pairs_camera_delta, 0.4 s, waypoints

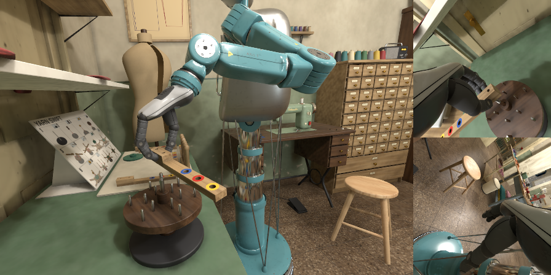R 279 24 1236, -4 100 -3, 98 3 -19, 96, tips 15 -12 123, 21 106 124, 4 106 125. L -96 31 404, 3 97 22, 79 -16 59, 17, tips 16 -32 123, 23 -64 125, 7 -64 124. Base. Camera 329, -5 -97 -24

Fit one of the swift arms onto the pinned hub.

R: position x=+0 y=+0 z=+0 thumb thumb_x=+0 thumb_y=+0 thumb_z=+0 | L: position x=+33 y=+57 z=-28 rotation rx=-0.1 ry=-2.4 rz=-0.8 grip=-15 thumb thumb_x=+2 thumb_y=-19 thumb_z=-7 index index_x=-1 index_y=+10 index_z=-3 middle middle_x=-1 middle_y=+10 middle_z=-4 | base forward=+0 left=+0 turn_left=+0.0
